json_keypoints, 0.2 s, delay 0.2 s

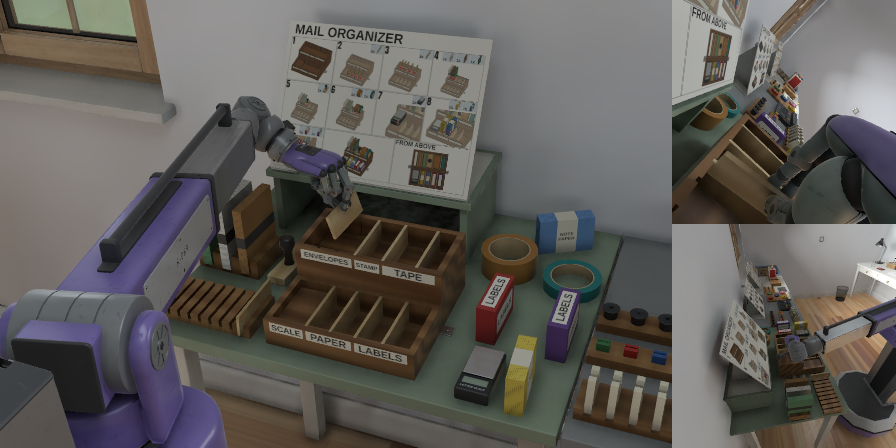R 727 -7 965, -10 -36 -93, 3 -93 36, 3, tips 15 38 122, 23 56 121, 6 56 122, -8 29 66, -17 31 58. Base. Camera -531 -626 1822, 75 38 -54, 41 -91 -7
{"arm": {"points": [739.5, 37.2, 1075.6, 727.1, 4.0, 960.5, 727.7, -17.0, 968.7], "thumb": [15.2, 38.2, 121.6], "index": [23.2, 55.6, 121.4], "middle": [5.9, 56.0, 122.4], "ring": [-8.1, 28.8, 65.7], "little": [-17.0, 31.1, 57.9]}, "base": [0.0, 0.0, 0.000]}

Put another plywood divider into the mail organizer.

{"arm": {"points": [740.9, 35.0, 1065.9, 729.2, 0.1, 951.2, 729.7, -18.5, 958.6], "thumb": [16.2, 45.2, 119.2], "index": [22.7, 53.1, 121.3], "middle": [6.1, 52.6, 120.4], "ring": [-8.2, 28.5, 64.9], "little": [-16.3, 31.1, 59.0]}, "base": [0.1, 0.1, 0.000]}
